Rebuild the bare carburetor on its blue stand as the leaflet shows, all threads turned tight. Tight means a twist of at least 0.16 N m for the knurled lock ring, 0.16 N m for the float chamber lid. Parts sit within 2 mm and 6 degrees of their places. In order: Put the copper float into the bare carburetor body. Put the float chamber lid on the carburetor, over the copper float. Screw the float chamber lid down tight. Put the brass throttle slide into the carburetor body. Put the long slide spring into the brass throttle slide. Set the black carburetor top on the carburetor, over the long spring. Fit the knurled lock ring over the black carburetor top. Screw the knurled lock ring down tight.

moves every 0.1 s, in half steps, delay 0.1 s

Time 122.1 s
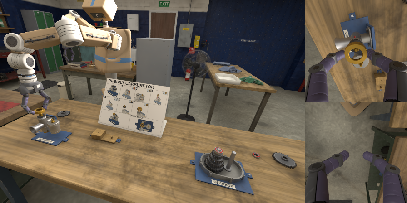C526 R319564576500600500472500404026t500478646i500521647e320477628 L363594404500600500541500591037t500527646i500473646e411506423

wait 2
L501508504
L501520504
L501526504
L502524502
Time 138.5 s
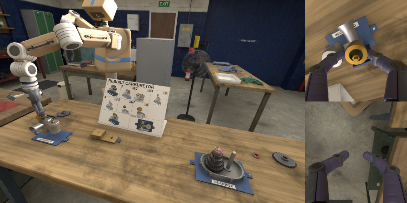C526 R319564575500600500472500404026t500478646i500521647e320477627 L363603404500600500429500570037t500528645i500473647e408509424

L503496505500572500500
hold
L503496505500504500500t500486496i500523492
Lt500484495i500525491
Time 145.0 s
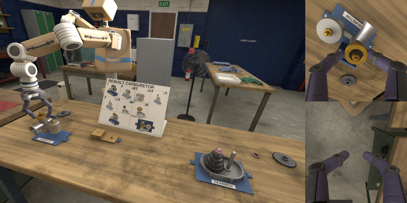C526 R319564575500600500472500404026t500478646i500521647e320477628 L363603404500600500405501470037t500527646i500474646e409509424

L503496507500614500500
L503496505500612500500e493502503
L503496505500596500500
L503496505500580500500e493504503
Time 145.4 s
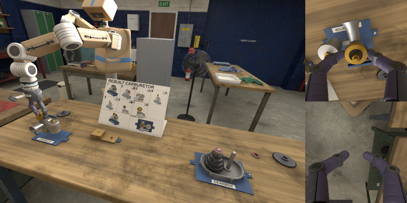C526 R319564575500600500472500404026t500478646i500521647e320477628 L363603404500600500412500548037t500527646i500473646e408509424

L503496505500570500500
L503496505500562500500
L503496505500554500500
L501496504500548500500
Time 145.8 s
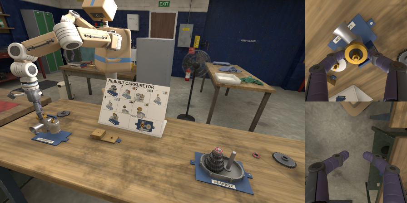C526 R319564576500600500472500404026t500478646i500521647e320477628 L363603405501600500445500584037t500527646i500473646e409509424

L498496502500530502500
hold
L498496502500504500500
hold
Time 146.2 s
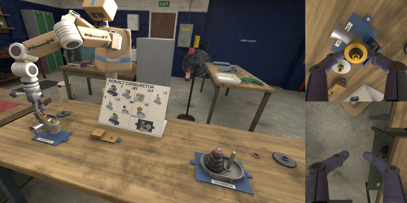C526 R319564576500600500472500404026t500478646i500521647e320477627 L364603405501600500461500592037t500527646i500473646e408508424

hold
Lt500483494i500525491
Lt500494498i500509498
Lt500501500i500499500
Lt500503500i500497500
Lt500505500i500496500
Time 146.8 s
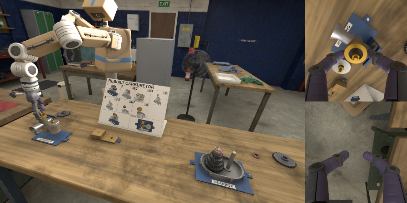C526 R319564576500600500472500404026t500478646i500521647e320477627 L363603405501600500461500592040t500528646i500471647e408508424

Lt500517500i500484500
Lt500519500i500479499
Li500484500
Li500493500
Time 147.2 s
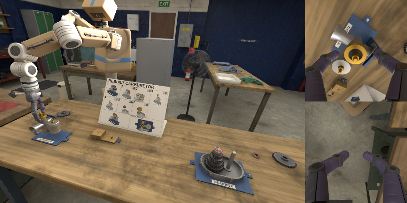C526 R319564576500600500472500404026t500478646i500521647e320477627 L363603405501600500462500592073t500545646i500456647e408508424

hold
L502494502
L502478502
L504458503
L510440502
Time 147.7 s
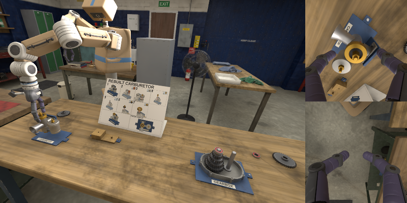C526 R319564576500600500472500404026t500478646i500521647e320477627 L363601404501600500461500592080t500549646i500452647e408507424

L521428495
L540426488
L558432481
L564444478
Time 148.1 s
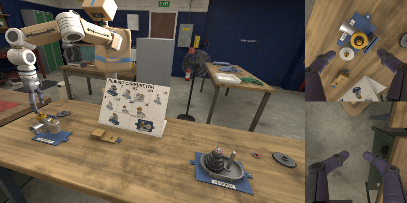C526 R319564576500600500472500404026t500478646i500521647e320477627 L367588403500600500461500592080t500549646i500452647e415499423

L560454479
L551460484
L536468490
L519482497
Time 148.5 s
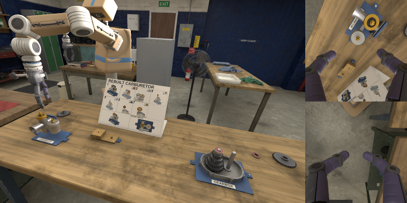C526 R319564576500600500472500404026t500478646i500521647e320477627 L380578398500600500462500592080t500549646i500452647e427494421

L506492501
hold
hold
hold
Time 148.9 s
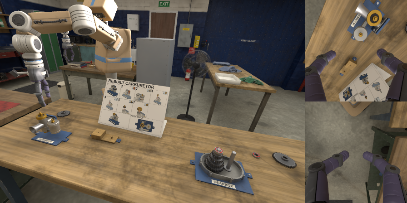C526 R319564576500600500472500404026t500478646i500521647e320477627 L382576397500600500461500592080t500549646i500452647e428493421

hold
hold
hold
hold
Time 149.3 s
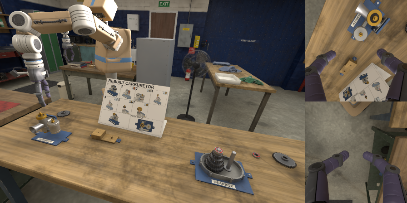C526 R319564576500600500472500404026t500478646i500521647e320477627 L382576397501600500461500592080t500549646i500452647e428493421

hold
hold
hold
hold
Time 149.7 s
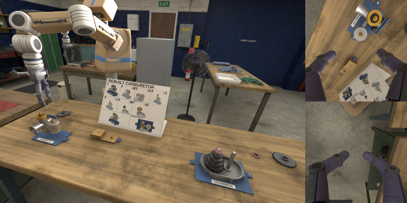C526 R319564576500600500472500404026t500478646i500521647e320477627 L382576397501600500461500592080t500549646i500452647e428493421

done
